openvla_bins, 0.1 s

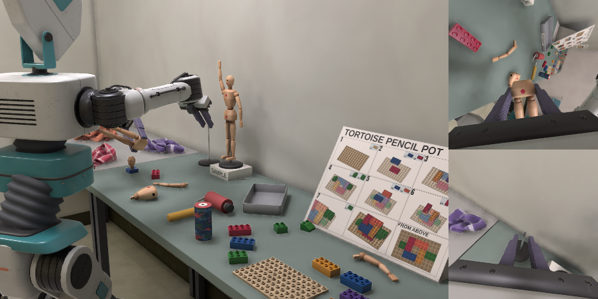R -74 -107 2064, 33 57 75, 88 11 -46, 27. L -314 -25 1786, 41 72 -56, 58 -68 -44, 59. Base. Camera 576, -1 -97 -24

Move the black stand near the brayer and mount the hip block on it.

130 132 132 127 128 128 1 128 128 128 128 128 128 98 128 128 128
